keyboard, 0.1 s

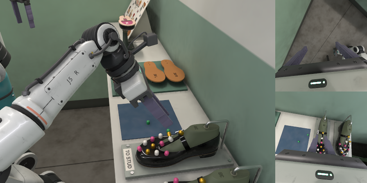R 69 382 464, 56 83 7, 15 -2 -99, 26. L -620 382 1285, 0 100 0, 77 0 -64, 128. Camera 522, 0 55 84, 100 0 0

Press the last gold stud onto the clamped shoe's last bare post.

R> a9 r8 w4 j2 z14
